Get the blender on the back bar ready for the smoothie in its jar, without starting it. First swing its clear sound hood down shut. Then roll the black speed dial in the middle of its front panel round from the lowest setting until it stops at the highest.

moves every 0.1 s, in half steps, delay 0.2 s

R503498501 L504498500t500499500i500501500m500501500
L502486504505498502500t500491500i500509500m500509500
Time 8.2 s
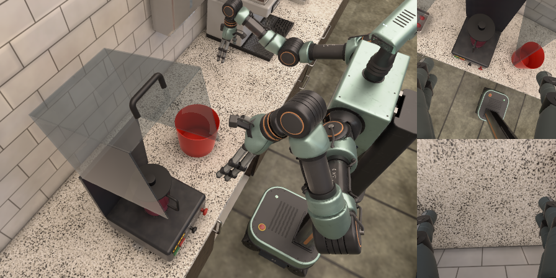C556 R533768560500600500451500413126t500425646i512574647m488574647e599737524 L521667357453585523518484597126t500575645i512426647m488426647e582681311

L495468507516494505500t500488500i500512500m500512500
R504498500 L490450512525490505500t500489500i500511500m500511500
L488434515532488506500t500492500i500511500m500511500
L483420520535486507500t500494500i500511500m500511500
L479416524537486506500t500494500i500511500m500511500
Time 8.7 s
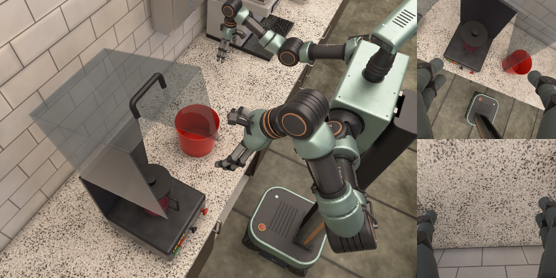C556 R533768560500600500451500413126t500425646i512574647m488574647e599737524 L518659359450581531514472595107t500562646i512439647m488439647e587675311

L475414526538486503500t500494500i500511500m500511500
L472414528537484501500t500493500i500511500m500511500
L468414530536484500500t500492500i500511500m500511500
L465418533538484499500t500492500i500511500m500511500
L461422538538484499500t500491500i500512500m500512500
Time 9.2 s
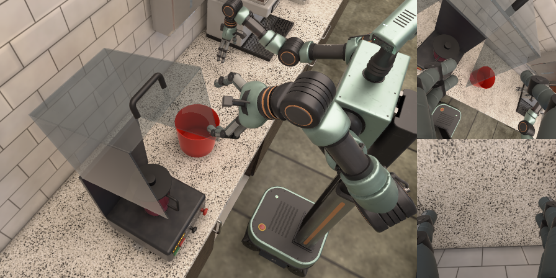C556 R533768560500600500451500413126t500425646i512574647m488574647e599736524 L510635366442565549501441581077t500551646i512457647m488457647e599652321

L457430542537484497500t500491500i500505500m500505500
L446446552537486497500t500491500i500505500m500505500
L434470565537488497500t500489500i500504500m500504500
L429496568533488494500t500497499i500504499m500504499
L431514567525486492500t500488497i500512497m500512497
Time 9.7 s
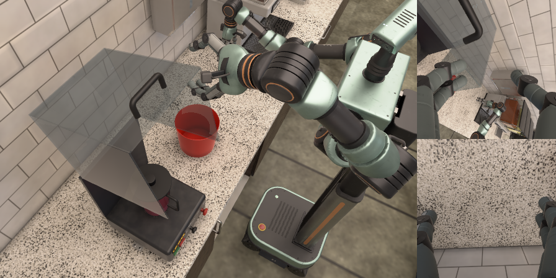C556 R533768560500600500451500413126t500425646i512574647m488574647e599737524 L496620379437549559490418557053t500538646i512468647m488468647e594640332

L449526558518486491500t500497499i500502499m500502499
L471534549510486488500t500488498i500507499m500507499
L500540527504484487500t500501501i500495501m500495501
L529546503499482485500
L549548482494476485500
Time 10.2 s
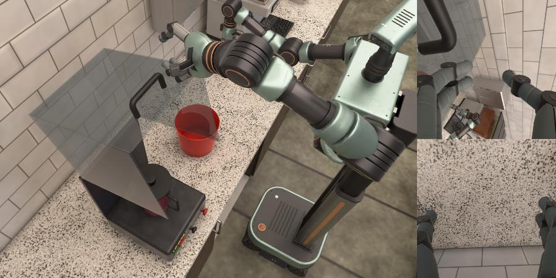C556 R533768560500600500451500413126t500425646i512574647m488574647e599737524 L483626392434547559476413543035t500527644i512476645m488476645e589637337

L561560469490470485500m500495501
L561566466486466487500m500493501
L558570468486464489500m500492501
L552572474486462489500m500491501
L546572476486462491500
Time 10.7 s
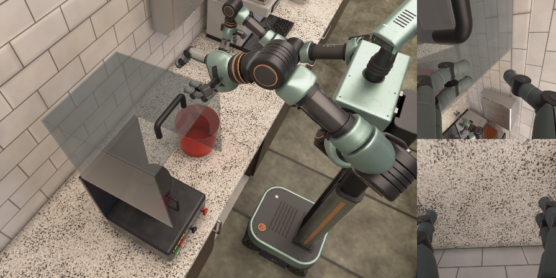C556 R534768560500600500451500413126t500425646i512574647m488574647e599737524 L495640386428559538455420540041t500531645i512471646m488475646e598642330

R501500502 L544574475486462491500m500492501
L543574474487462493500m500493501
L538574474489462492500m500491502
L534576474489462492500
L529578478488460490500m500492502
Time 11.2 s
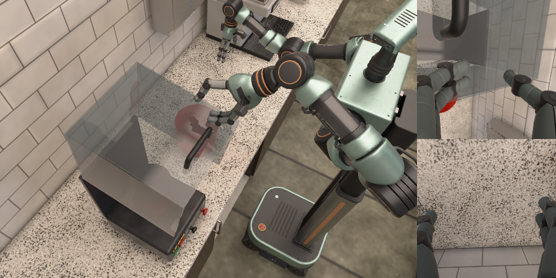C556 R534768561500600500451500413126t500425646i512574647m488574647e599736524 L507658378425566506438427530043t500531645i512470646m488472646e604648324

L528580479489460492500
L527580482489460492500m500494502
L523580484491462491500
L521582485492462488500m500499501
L518582486492462488500m500501500
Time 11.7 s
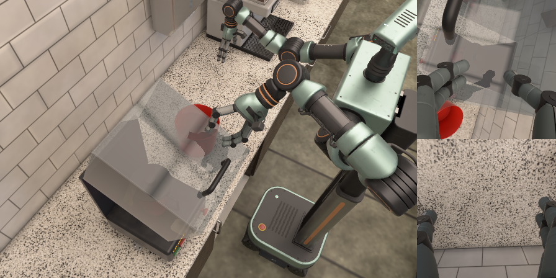C556 R534768560500600500451500413126t500425646i512574647m488574647e599736524 L515678372433571476426434512046t500531645i512470646m488465647e603648324

L516584487495462489500m500502500
L515586490496460488500m500504500
L514590493498460487500m500504500
L512594496498460487500m500504500
L509602500500462491500m500504500
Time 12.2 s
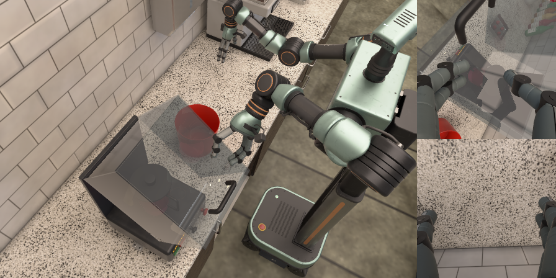C556 R534768560500600500451500413126t500425646i512574647m488574647e599737524 L520700369454575453419443489046t500531645i512470646m488466647e594641332

L506610504500462496500m500504499
L502612504503466501500
L495610507504472507500
L489614510507478514500
L483610511509486522500
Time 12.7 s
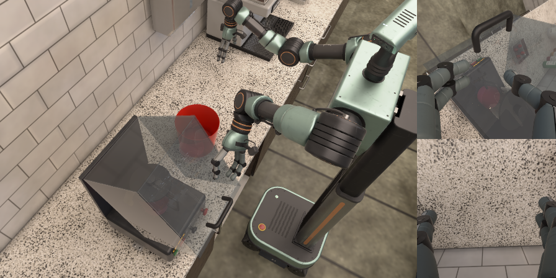C556 R533768561500600500451500413126t500425646i512574647m488574647e599737524 L521728369474577441424446463043t500531645i512470646m488471646e572638344

L479612515514492527500
L474608515517498529500
L471598517522502529500
L469592518525504527500m500500501
L471576517525504523500m500498501
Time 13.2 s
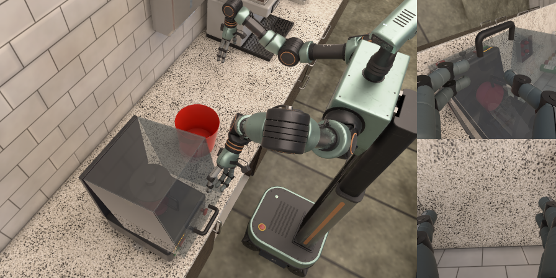C556 R533768561500600500451500413126t500425646i512574647m488574647e599737524 L516757373463576447440437451043t500531645i512470646m488472646e551647356

L474560515524504517500
L479546515520504512500
L484532513515502508500m500497500
L489520510512502505500
L492512506508500503500m500497500
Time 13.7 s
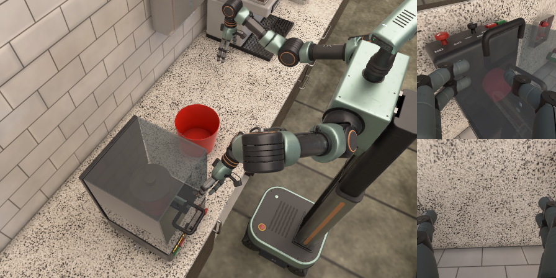C556 R533768560500600500451500413126t500425646i512574647m488574647e599737524 L508775377450579464448439440043t500531645i512470646m488472647e541663352

L493508504505500502500
L493506504505500502500m500497501
L488506504m500496501
L487508505504500503500m500494502
L485506506
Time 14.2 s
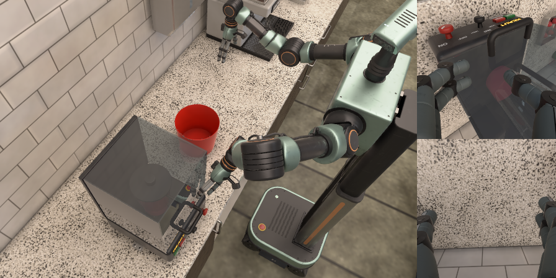C556 R534768560500600500451500413126t500425646i512574647m488574647e599737524 L507778378449580469449443436042t500531645i512470646m488473645e540667349

Lm500493502
Lm500492502
Lm500491503
Lm500493503
L496510506504500500500t500499500m500497502
L514528511511502495500t500491498i500506499m500504500
L535552516517504489500t500481495i500514497m500511498
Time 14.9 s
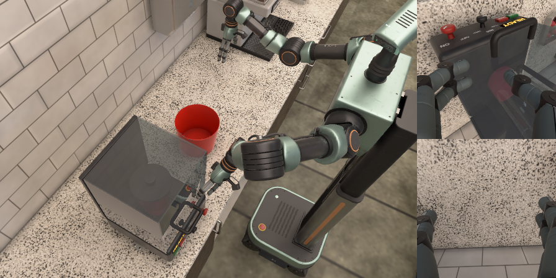C556 R534768560500600500451500413126t500425646i512574647m488574647e599736524 L508780378449581471448444435042t500531645i512470646m488474645e539668349

L556568516523504484500t500473490i500522494m500520494
L564576519528506481500t500480493i500517496m500516496
L563578517532506479500t500514505i500491503m500490503
L550572515533506481500
L536568518534506483500
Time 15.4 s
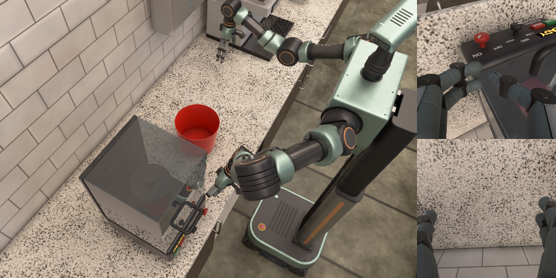C556 R533769561501600500451500413126t500425646i512574647m488574647e599737524 L516795383458590487440462430000t500506637i512489642m488490642e540680341

L526562516535506484500
L520558512535506484500
L517550503536504486500
L514542493538502492500
L512532487534500496500e556548451
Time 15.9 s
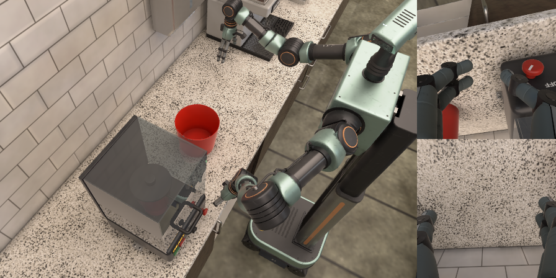C556 R533768560500600500451500413126t500425646i512574647m488574647e599737524 L526813388473595517433494426035t500527645i512474646m488475646e546693330

L509518486521498502500e544534466
L504510487514498506500e558540464
L501506493514498506500e577554458
L502506495514498506500
L500510491518498509500
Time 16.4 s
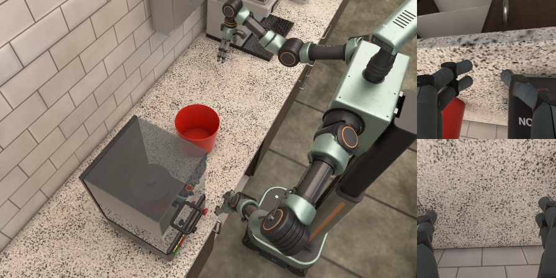C556 R533768560500600500451500413126t500425646i512574647m488574647e599737524 L527821385474587541433514427036t500527646i512474646m488475647e565709315

L498514479524498512500
L490512467528494519500
L485506458528492524500
L485502454527490527500
L484498447524488528500
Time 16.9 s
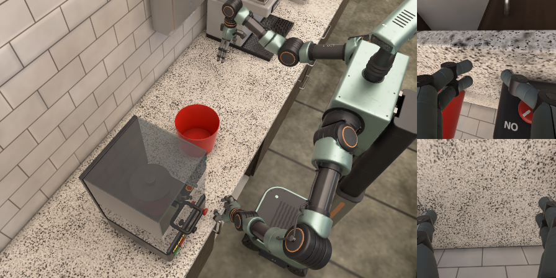C556 R533768560500600500451500413126t500425646i512574647m488574647e599737524 L525824381463574557433522429036t500527646i512474646m488475647e581719311

L483496446520486530500
L482494442517484529500
L482492442515482530500
L477490442514480531500
L476488449514480531500
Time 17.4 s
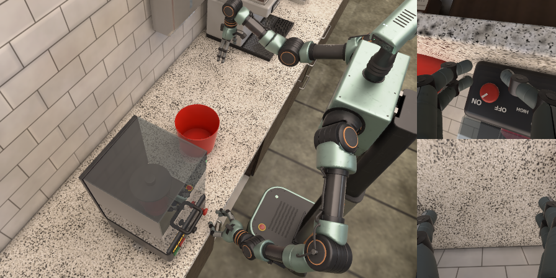C556 R533768560500600500451500413126t500425646i512574647m488574647e599737524 L520824368443552563436520426036t500527646i512474646m488475647e593728311

L475486455514480531500
L472486463514480531500
L469488471513480529500
L468492485511484526500
L464494500509486522500
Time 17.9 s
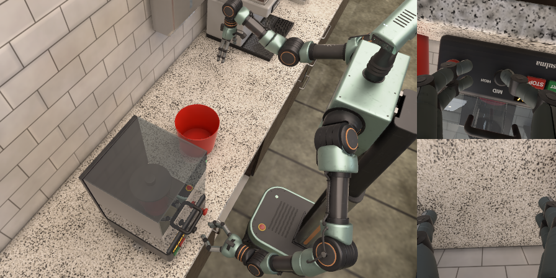C556 R533768560500600500451500413126t500425646i512574647m488574647e599736524 L512820354421525556445513417036t500527646i512474646m488475647e603740316

L463498512506490517500
L468500516503494510500
L479500515
L491498509
hold
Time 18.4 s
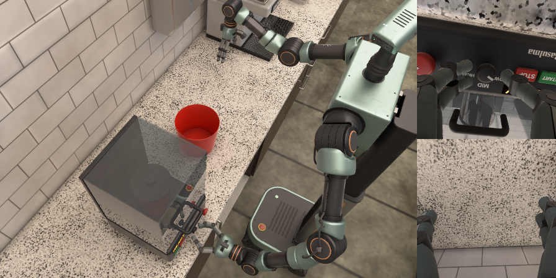C556 R533768560500600500451500413126t500425646i512574647m488574647e599736524 L502819354413506548452510413036t500527646i512474646m488475647e603753325

hold
hold
hold
L503496501
L505494502
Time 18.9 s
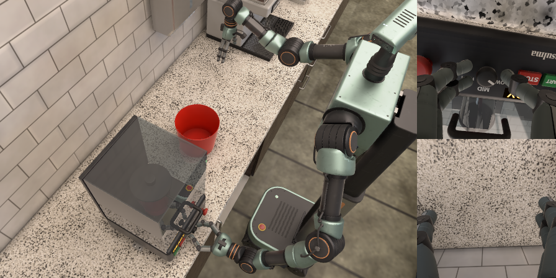C556 R533768560500600500451500413126t500425646i512574647m488574647e599737524 L501820355413506548452510413036t500527646i512474646m488475647e602754326

hold
hold
hold
L504496498t500495500i500504500m500505500
L505494497
Lt500495500i500504500m500505500
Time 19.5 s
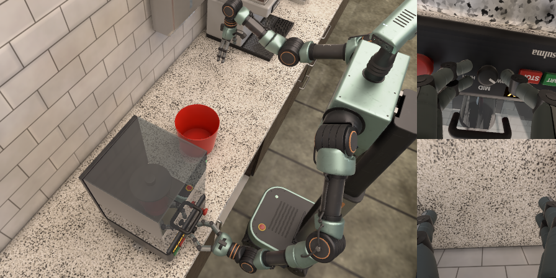C556 R533768560500600500451500413126t500425646i512574647m488574647e599737524 L501819355413506548453510413034t500526646i512475646m488475647e603753325

L504496500t500495500i500504500m500505500
Lt500495500i500504500m500505500
Lt500500499i500504500m500505500
Lt500501499i500504500m500505500
Lt500501500i500504500m500505500
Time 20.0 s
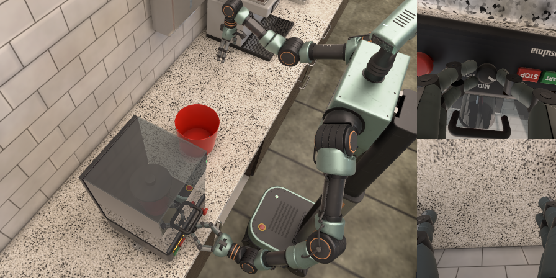C556 R533768560500600500451500413126t500425646i512574647m488574647e599737524 L502819355413506548453510413022t500521646i512481646m488482647e603753325

Li500504500m500500499
Li500504500
Li500505500m500499500
Lt500494498i500503499m500503499
Lt500486495i500509496m500510497
L503496501496500505500t500483494i500512495m500513496
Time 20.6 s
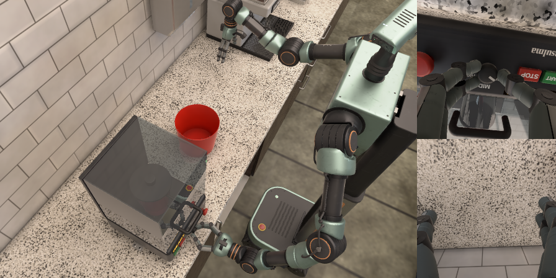C556 R533768560500600500451500413126t500425646i512574647m488574647e599737524 L502819355413506548452510413020t500522646i512486647m488484646e603753325

L503496501472502516500t500482493i500514494m500513495
L503498501448504529500t500481492i500515494m500513495
L503496501430506538500t500481492i500516494m500514495
L503496501422506545500
L503496501420506545500
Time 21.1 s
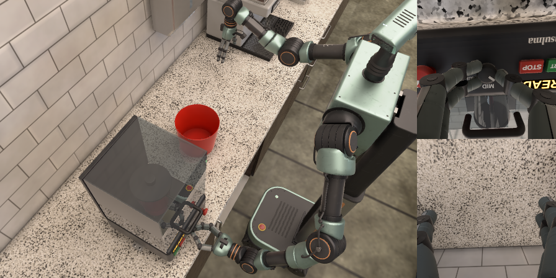C556 R533768560500600500451500413126t500425646i512574647m488574647e599737524 L502819355413506548451481415015t500519645i512487646m488487646e603753325

L503496501420506545500
L503496501417506545500
L503496501417504545500
L504496503416506547500
L504496503415506548500
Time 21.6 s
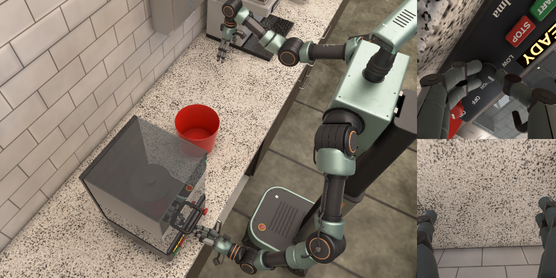C556 R533768560500600500451500413126t500425646i512574647m488574647e599737524 L502819355413506548474410464015t500518645i512486647m488486647e603753325

L503496501422506545500
L503496501431504537500i500517492m500515493
L504496503444504531500
L504496503451504527500
L503496501458504524500t500481492i500518492m500516493
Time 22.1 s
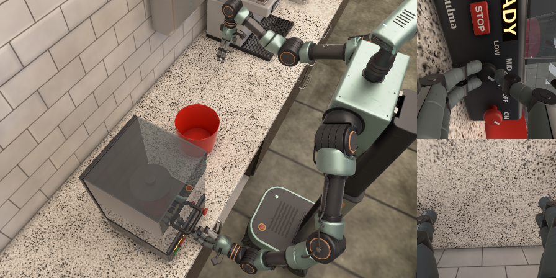C556 R533768560500600500451500413126t500425646i512574647m488574647e599737524 L502819355413506548506403524015t500518645i512486647m488486647e603753325

L503496501464504521500t500479490i500520491m500519491
L504496503465502520500t500483493i500517493m500515493
L504496503469502518500t500480492i500519492m500517492
L501496502480502510500t500478490i500521490m500519491
L501496502t500476488i500524488m500521490
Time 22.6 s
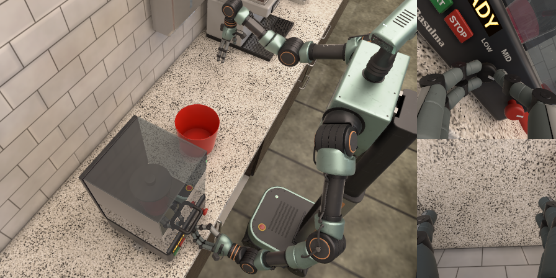C556 R533768560500600500451500413126t500425646i512574647m488574647e599737524 L502819355413506548525420555015t500518644i512486647m488487646e603753325

Lm500520490
hold
Lt500481492i500519492m500515493
L503496501t500494498i500507498m500505498
L504496500t500501500i500499500m500499500
L506496499t500502500i500498500m500498500
L510494497t500503500i500498500m500497500
L516494492t500504500i500497500m500497500
L527494486t500513500i500486499m500485499
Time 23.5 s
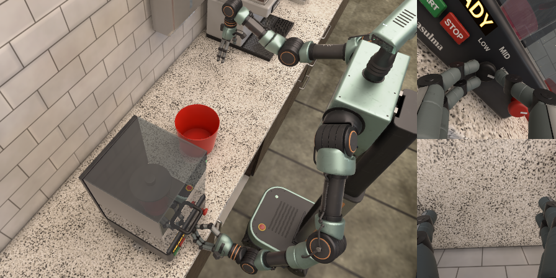C556 R533768560500600500451500413126t500425646i512574647m488574647e599736524 L502819355413506549528424559019t500520645i512482647m488485647e603753325

L541490479t500517501i500482500m500480500
L555484472t500512501m500484500
L565476464
L569470464i500497500
L559470470
